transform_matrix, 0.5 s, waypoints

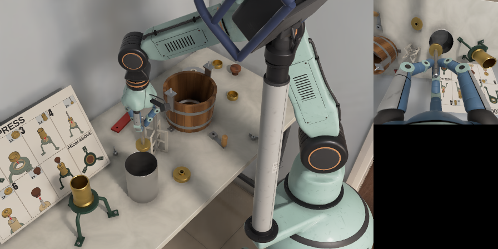R 273 393 294, 1 -1 -100, 4 100 -1, 6, tips 0 -12 146, 10 7 147, -7 4 146. Base. Camera -568 685 1205, 62 -32 -72, -44 -90 2
matrix: -0.999 0.039 0.006 0.273 0.039 0.999 -0.013 0.393 -0.006 -0.013 -1.000 0.294; gripper: 0.006; thumb: 0.000 -0.012 0.146; index: 0.010 0.007 0.147; middle: -0.007 0.004 0.146
base: 0.000 0.000 0.000

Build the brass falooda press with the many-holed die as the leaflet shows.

matrix: -0.936 -0.353 0.003 0.228 -0.353 0.936 -0.005 0.593 -0.001 -0.005 -1.000 0.315; gripper: 0.000; thumb: 0.000 0.004 0.137; index: -0.010 -0.006 0.133; middle: 0.009 -0.005 0.135
